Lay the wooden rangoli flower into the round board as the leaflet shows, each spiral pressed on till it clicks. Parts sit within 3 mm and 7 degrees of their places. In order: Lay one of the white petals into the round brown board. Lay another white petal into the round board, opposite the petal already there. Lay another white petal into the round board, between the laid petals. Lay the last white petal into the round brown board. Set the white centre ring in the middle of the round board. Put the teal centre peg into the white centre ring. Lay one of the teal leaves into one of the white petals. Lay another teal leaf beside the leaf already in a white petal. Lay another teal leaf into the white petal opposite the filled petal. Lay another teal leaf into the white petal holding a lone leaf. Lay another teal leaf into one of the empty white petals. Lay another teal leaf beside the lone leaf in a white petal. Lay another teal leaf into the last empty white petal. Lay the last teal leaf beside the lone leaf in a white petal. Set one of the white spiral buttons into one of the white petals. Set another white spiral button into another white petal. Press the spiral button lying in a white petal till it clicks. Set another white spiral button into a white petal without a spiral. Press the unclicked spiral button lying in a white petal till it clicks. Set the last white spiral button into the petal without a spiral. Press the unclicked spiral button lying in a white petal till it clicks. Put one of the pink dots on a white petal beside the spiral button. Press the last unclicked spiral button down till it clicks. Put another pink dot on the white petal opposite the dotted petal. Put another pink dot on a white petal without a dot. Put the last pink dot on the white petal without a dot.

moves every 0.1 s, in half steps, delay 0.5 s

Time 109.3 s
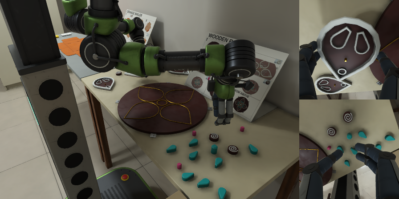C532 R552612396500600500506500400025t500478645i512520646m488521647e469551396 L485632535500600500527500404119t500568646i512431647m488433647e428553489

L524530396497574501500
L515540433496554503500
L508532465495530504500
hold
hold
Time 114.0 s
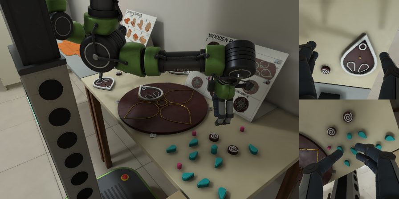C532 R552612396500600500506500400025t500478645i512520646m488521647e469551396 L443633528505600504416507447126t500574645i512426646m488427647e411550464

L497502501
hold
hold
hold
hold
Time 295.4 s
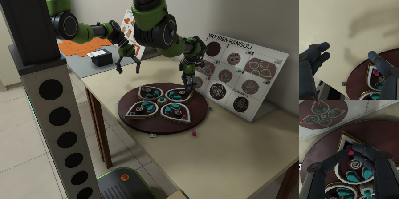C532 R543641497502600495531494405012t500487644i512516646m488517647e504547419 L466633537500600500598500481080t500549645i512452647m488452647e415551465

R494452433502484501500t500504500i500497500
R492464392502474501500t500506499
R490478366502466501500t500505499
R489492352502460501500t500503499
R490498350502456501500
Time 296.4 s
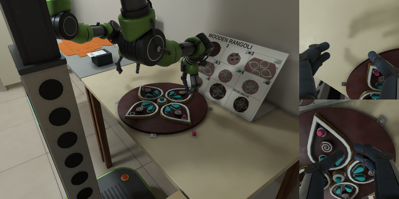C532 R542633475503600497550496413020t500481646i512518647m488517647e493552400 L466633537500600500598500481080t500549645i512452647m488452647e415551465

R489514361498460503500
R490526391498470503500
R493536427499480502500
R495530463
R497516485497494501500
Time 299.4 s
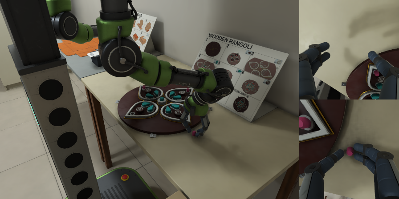C532 R538646420500600500590500456019t500481645i512518647m488517647e479553390 L466633537500600500598500481080t500549645i512452647m488452647e415551465

Rt500505500i500494500m500495500
Rt500505500i500494500m500495500
Rt500505500i500494500m500495500
Rt500505500i500494500m500495500
Rt500502499i500498499m500498499
Rt500505498i500496498m500497498
R498498499
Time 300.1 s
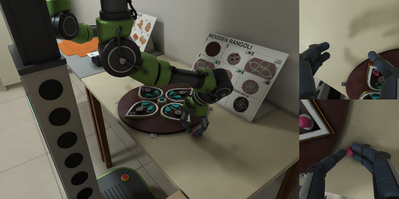C532 R538646420500600500590500456011t500485645i512513647m488513647e479553390 L466633537500600500598500481080t500549645i512452647m488452647e415551465

R500486500
R497470501t500504498i500497498
R485442506500492500500
R466424515500480500500
R431430533500466500500
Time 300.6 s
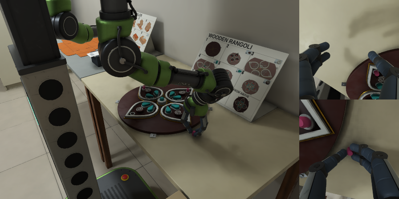C532 R538646420500600500590500456005t500488646i512510647m488511647e479553390 L466633537500600500598500481080t500549645i512452647m488452647e415551465

R402450548500454500500
R380474559500446500500
R374490562500440500500
R371498563502436501500
R369500562502434501500
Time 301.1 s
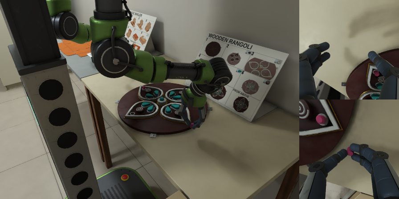C532 R535635422500600500593500462005t500488645i512510647m488511647e475552389 L466633537500600500598500481080t500549645i512452647m488452647e415551465

R370500565503436504500
R370502565501438503500
R373506564501442503500
R380512559501448503500
R404526545503462504500
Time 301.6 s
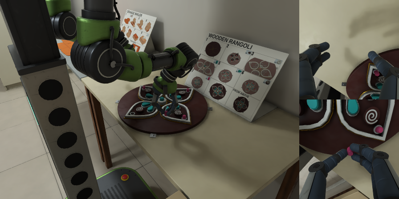C532 R508631435501600499600499505005t500488645i512510647m488511647e469550376 L466633537500600500598500481080t500549645i512452647m488452647e415551465

R435534530503474504500
R466528515501486503500
hold
hold
hold
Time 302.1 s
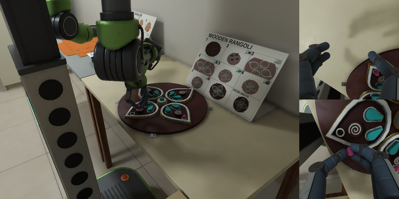C532 R481632449502600499588499547005t500488645i512510647m488511647e482551375 L466633537500600500598500481080t500549645i512452647m488452647e415551465

hold
hold
R498508499503500499500
R497516501504500497500
R497522501505500496500
R497522501
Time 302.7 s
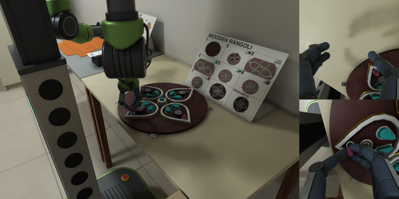C532 R475636452500600500584500555005t500488645i512510647m488511647e485552380 L466633537500600500598500481080t500549645i512452647m488452647e415551465

R498518499
R498514499
R498510499
R500506500
hold
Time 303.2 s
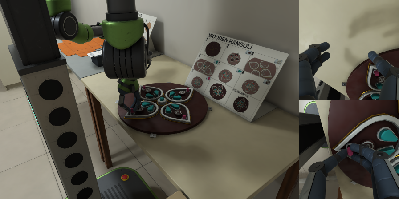C532 R475639452502600501584498555005t500488645i512510647m488511647e485552380 L466633537500600500598500481080t500549645i512452647m488452647e415551465

hold
hold
Rt500501499i500498499m500498499
Rt500501500i500499500m500499500
Rt500498500i500502500m500502500
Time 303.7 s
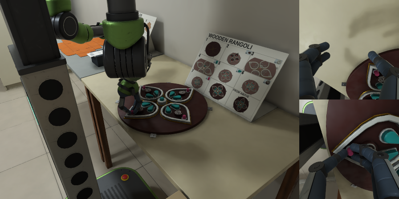C532 R475642452502600502584497555005t500489645i512510647m488511646e485552381 L466633537500600500598500481080t500549645i512452647m488452647e415551465

Rt500497500i500503500m500503500
Rt500495500i500504500m500504500
Rt500494501i500505500m500505500
Rt500492501i500505500
Rt500492502i500503500
R497502498t500491502m500501500
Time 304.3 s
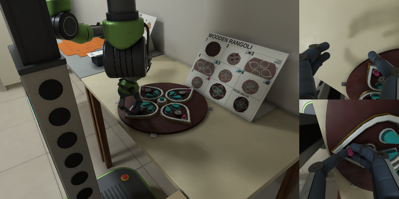C532 R475642452502600502584497555006t500488645i512511647m488512647e485552381 L466633537500600500598500481080t500549645i512452647m488452647e415551465

Rt500491502
R497500498t500490503
R497496498t500489503
R497488498t500489503
R495480497t500488503
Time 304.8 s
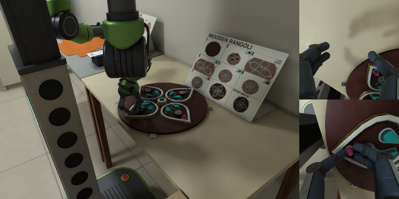C532 R475642452502600502584497555014t500486644i512517647m488517647e485552381 L466633537500600500598500481080t500549645i512452647m488452647e415551465

R495474497
R499470497t500502500
R501474498t500507499
R500484500
hold
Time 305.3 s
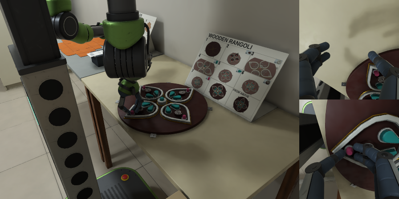C532 R475641452502600502584497555018t500482645i512517647m488517647e485552381 L466633537500600500598500481080t500549645i512452647m488452647e415551465

Rt500502499
hold
hold
R505480496500506500500t500492500i500508500m500508500
R515460490500516500500t500484500i500517500m500517500
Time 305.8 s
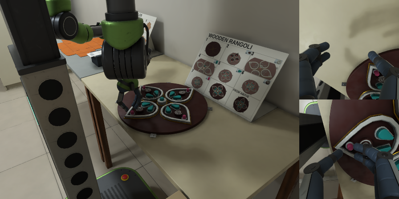C532 R475636452502600502584497555022t500478646i512517647m488517647e485552379 L466633537500600500598500481080t500549645i512452647m488452647e415551465

R546446475500532500500t500476500i500524500m500524500
R579448457500548500500t500476500i500525500m500525500
R607464443500562500500
R622480433500572500500
R630494431498580499500
R633498430498584499500
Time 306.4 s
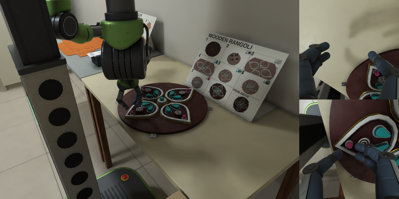C532 R476632452502600502586497552031t500475646i512523647m488523647e485552377 L466633537500600500598500481080t500549645i512452647m488452647e415551465

R633500430498586499500
R634500428500588500500
R634502428500586500500
R634502428498582499500
R633502430498576499500
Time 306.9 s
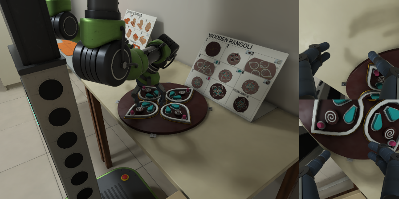C532 R496625442501600501599498513078t500452646i512547647m488547647e471549369 L466633537500600500598500481080t500549645i512452647m488452647e415551465

R628500432498568499500
R608500442498552499500
R580500455498536499500
R547500474
hold
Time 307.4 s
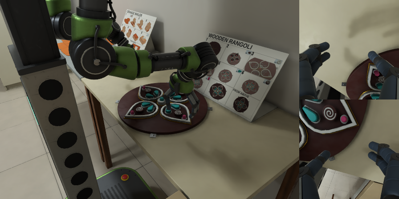C532 R528625425500600501583501444079t500451646i512548647m488548647e465550384 L466633537500600500598500481080t500549645i512452647m488452647e415551465

hold
hold
hold
hold
hold
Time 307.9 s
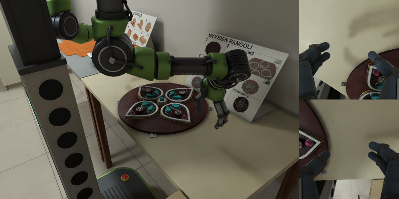C532 R549625414499600501558501418079t500451646i512548647m488548647e476552391 L466633537500600500598500481080t500549645i512452647m488452647e415551465

hold
hold
hold
hold
hold
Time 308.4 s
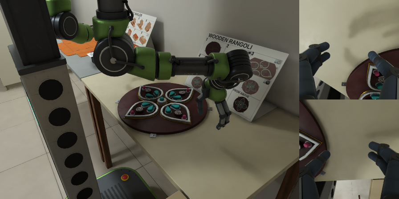C532 R551625413500600500557500418079t500451646i512548647m488548647e476553391 L466633537500600500598500481080t500549645i512452647m488452647e415551465

hold
hold
hold
hold
hold
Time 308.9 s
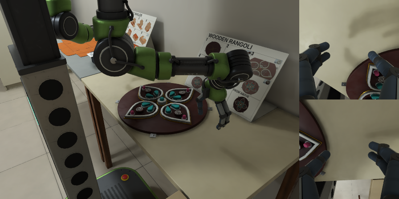C532 R551625413500600500557500418079t500451646i512548647m488548647e476553391 L466633537500600500598500481080t500549645i512452647m488452647e415551465

done
